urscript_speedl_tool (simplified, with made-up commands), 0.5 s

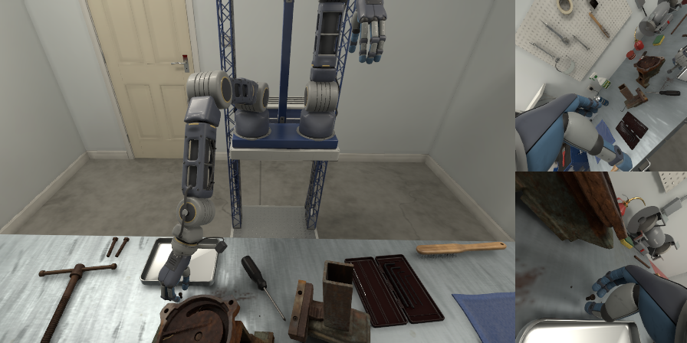R -197 641 386, 0 100 0, -55 0 -84, 18, tips 13 24 105, 20 55 105, 5 54 106, -9 34 56. L 224 119 637, 0 100 0, 2 0 100, 81, tips 13 10 103, 18 -89 104, 3 -89 105, -11 -90 102. Camera 667, 0 57 82, 100 0 0

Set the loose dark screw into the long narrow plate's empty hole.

right: speedl(in_tool([0.000, 0.000, 0.010, 0.00, 0.00, 0.00]), a=5)
right: rq_move(218)
right: set_thumb([-0.001, 0.013, 0.000])
right: set_index([0.000, -0.010, 0.000])
right: set_middle([0.000, -0.012, 0.000])
right: set_ring([0.000, 0.000, 0.000])
left: speedl(in_tool([0.000, 0.000, 0.000, 0.00, 0.00, 0.00]), a=5)
left: rq_move(0)
left: set_thumb([0.000, 0.000, 0.000])
left: set_index([0.000, 0.000, 0.000])
left: set_middle([0.000, 0.000, 0.000])
left: set_ring([0.000, 0.000, 0.000])
